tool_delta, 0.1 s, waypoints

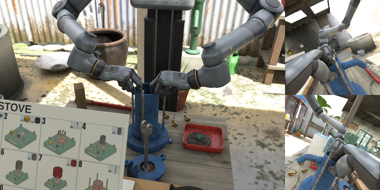R -25 473 824, 51 86 7, 82 -46 -35, 5, tips 17 38 123, 25 61 124, 6 59 126, -14 43 56. L 58 473 809, -44 85 29, 88 47 -7, 6, tips 16 -34 124, 25 -59 125, 6 -55 124, -14 -43 57. Base. Camera 685, 0 51 86, 100 0 0

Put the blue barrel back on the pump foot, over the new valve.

R500499501500500500501t500499499i500501499m500500499r500500500 L500501502500501500501t500500499i500498499m500499500r500500500 B500500500
